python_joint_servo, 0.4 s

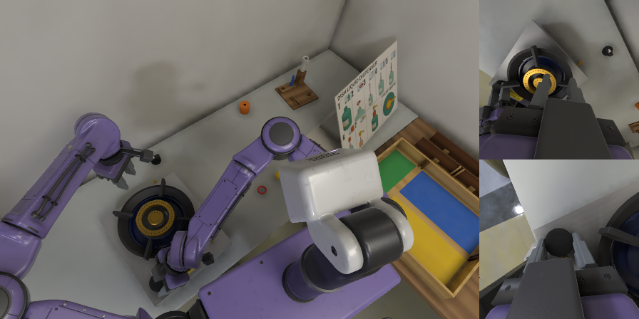R joints 101 -13 77 104 -85 -57 53, 240 249 90, 3 47 -88, 100 -6 0, 49. L joints 131 46 58 101 -32 -102 123, 498 218 233, 0 0 -100, 71 -70 0, 35. Torso joints 731. Base. Camera 48 157 950, 43 -29 -86, -49 -87 5
right.servo_j([1.768, -0.233, 1.340, 1.816, -1.492, -0.988, 0.919])
right.gripper.move(0.049)
left.servo_j([2.287, 0.809, 1.007, 1.763, -0.552, -1.783, 2.141])
left.gripper.move(0.035)
torso.move(0.731)
base.move(0.000, 0.000, 0.000)

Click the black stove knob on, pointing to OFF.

right.servo_j([1.772, -0.229, 1.345, 1.818, -1.485, -0.992, 0.916])
right.gripper.move(0.061)
left.servo_j([2.283, 0.804, 1.005, 1.757, -0.555, -1.777, 2.144])
